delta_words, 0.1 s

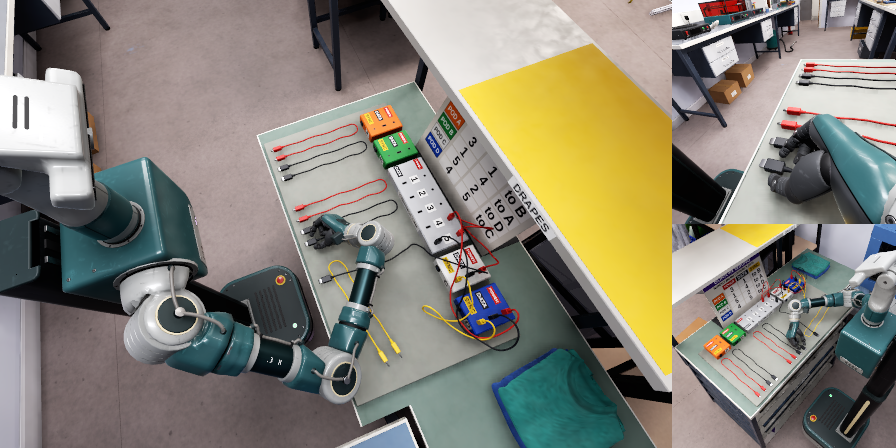R -107 877 313, -62 75 -23, -34 0 94, 13, tips 16 27 125, 16 67 126, 7 43 74, -10 41 66, -21 39 59. Base. Camera 1723, -5 92 38, 100 5 0

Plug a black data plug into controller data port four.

R left 3 down 4 near 1 tipaway 0 close 13t499506500i500495500m500500500r500500499l500500500 B500500500
